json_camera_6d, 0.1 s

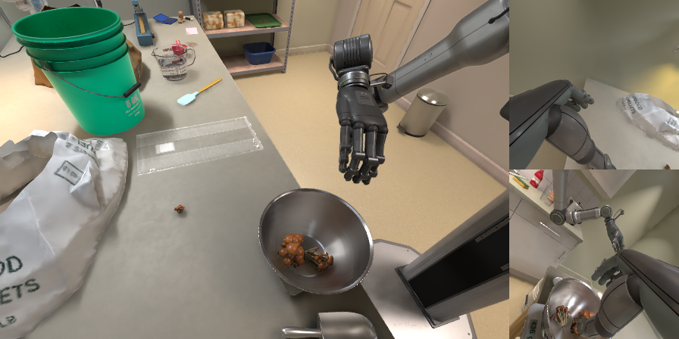R 215 -7 533, -14 90 41, 9 43 -90, 77, tips 18 8 148, 25 103 150, 5 103 149, -15 104 145, -33 106 130. L 116 269 180, -57 -10 82, 76 -45 48, 114, tips 18 13 147, 25 -124 148, 5 -124 149, -15 -125 145, -33 -123 122. Camera 652, 4 -67 -74
{"right": {"position": [0.215, -0.007, 0.533], "rotation": [0.986, 0.088, 0.143, 0.092, 0.427, -0.899], "gripper": 0.077, "thumb": [0.018, 0.008, 0.148], "index": [0.025, 0.103, 0.150], "middle": [0.005, 0.103, 0.149], "ring": [-0.015, 0.104, 0.145], "little": [-0.033, 0.106, 0.130]}, "left": {"position": [0.116, 0.269, 0.180], "rotation": [-0.317, -0.889, -0.330, 0.758, -0.447, 0.476], "gripper": 0.114, "thumb": [0.018, 0.013, 0.147], "index": [0.025, -0.124, 0.148], "middle": [0.005, -0.124, 0.149], "ring": [-0.015, -0.125, 0.145], "little": [-0.033, -0.123, 0.122]}}

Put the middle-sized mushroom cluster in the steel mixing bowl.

{"done": true}
